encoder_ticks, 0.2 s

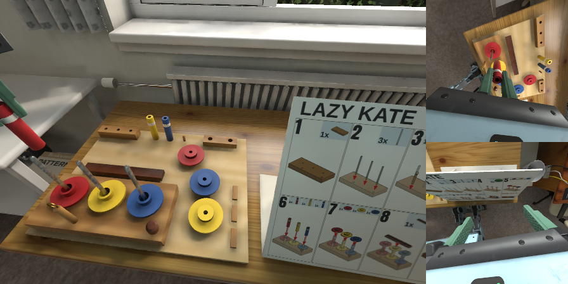R joints 49 115 28 110 -49 115 -147, 320 -417 342, 0 0 -100, 0 -100 0, 110. L joints 161 55 -95 107 115 -105 105, 463 283 252, 1 0 -100, 77 -64 1, 19. Torso joints 249. Base. Head -3 46. Camera 241 -4 409, 69 -3 -72, -5 -100 0
2608,3358,2365,3301,1495,3359,380,110,3875,2673,968,3267,3362,850,3242,19,249,0,0,2048,2016,2574

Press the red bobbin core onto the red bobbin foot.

2608,3358,2365,3300,1495,3360,379,110,3858,2705,998,3285,3360,825,3246,8,248,0,0,2048,2016,2574
